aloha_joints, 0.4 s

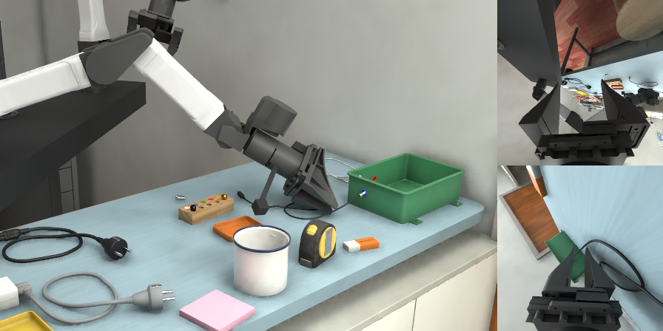R joints 15 71 63 -15 98 -53, 735 -177 20, 87 9 -48, -46 49 -74, 20. L joints 24 -5 113 59 53 -43, 274 120 216, -8 -63 -77, 93 23 -28, 75. Camera 778 -1341 514, -16 93 -34, 98 18 2
[0.411, -0.089, 1.972, 1.030, 0.918, -0.742, 1.00, 0.265, 1.241, 1.096, -0.262, 1.708, -0.923, 0.26]

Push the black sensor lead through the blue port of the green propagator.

[0.411, -0.089, 1.972, 1.030, 0.918, -0.742, 1.00, 0.265, 1.241, 1.101, -0.254, 1.709, -0.912, 0.00]
